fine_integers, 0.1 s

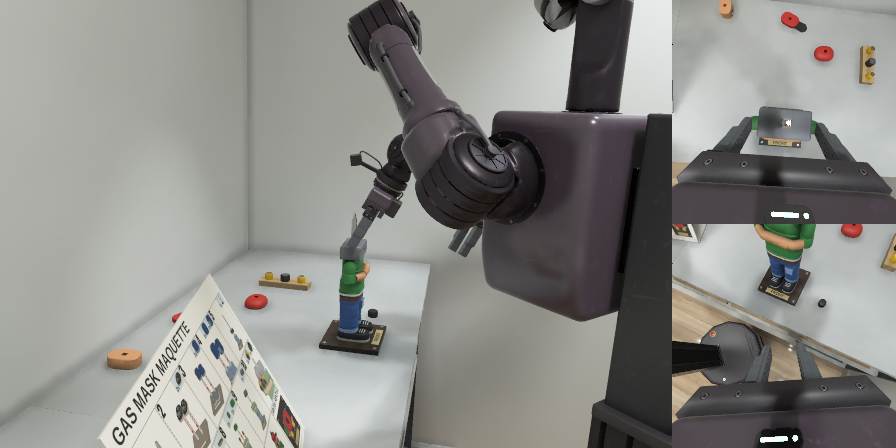R 447 -164 203, 13 48 -87, 97 -26 0, 35. L 520 71 240, 32 33 -89, 71 -70 0, 91. Base. Camera -435 749 536, 82 -53 -22, -54 -84 3
44706,-16363,20325,-21896,-16851,-5892,3501,52022,7102,24010,-26590,-11187,-6508,9077,0,0,0

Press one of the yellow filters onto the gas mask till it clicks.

44663,-16371,20348,-21912,-16863,-5887,3501,51877,9075,27580,-26579,-11211,-6492,9077,-7,1,0
